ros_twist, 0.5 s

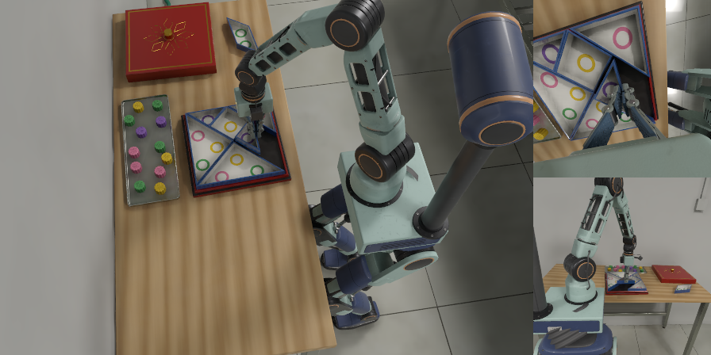R 313 -249 74, -1 0 -100, -100 -5 1, 3. Base. Camera 398 621 1378, -6 -48 -88, -99 15 -1

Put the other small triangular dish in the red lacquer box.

twist: {linear: {x: 0.001, y: 0.002, z: -0.023}, angular: {x: 0.00, y: 0.00, z: 0.00}}
gripper: {position: 0.000}
cmd_vel: {linear: {x: 0.000, y: 0.000}, angular: {z: 0.000}}
